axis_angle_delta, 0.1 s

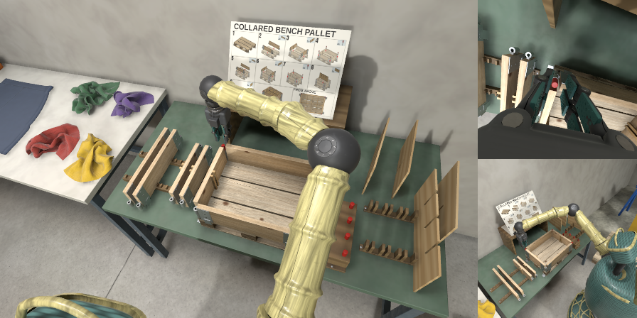R 851 -95 214, 0 0 -100, -33 -94 0, 25. Base. Camera 87 -257 1062, 60 9 -79, 1 -99 -11

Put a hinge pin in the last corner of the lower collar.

position: -0.9 -1.6 2.5; rotation: 0.63 0.74 -0.23 0.1; gripper: 3.3
base: 0.0 0.0 0.0
